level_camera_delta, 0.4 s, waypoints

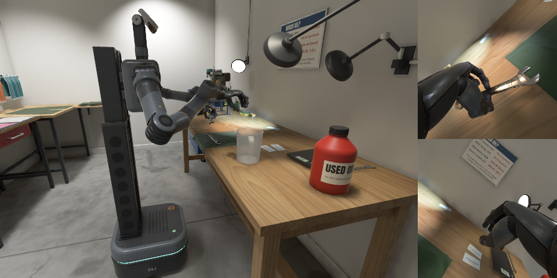R 165 166 1069, 52 82 23, 76 -57 33, 20, tips 17 29 124, 25 65 125, 6 65 124, -14 66 121. L 14 313 1454, 0 100 1, -98 0 -21, 4, tips 17 -31 108, 25 -57 110, 6 -45 63, -14 -43 56. Base. Camera 389, 0 31 95, 100 0 0

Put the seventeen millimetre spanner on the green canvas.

R500500500 L505509349500481500496t503489495i499509495m500500500r500500500 B500500500
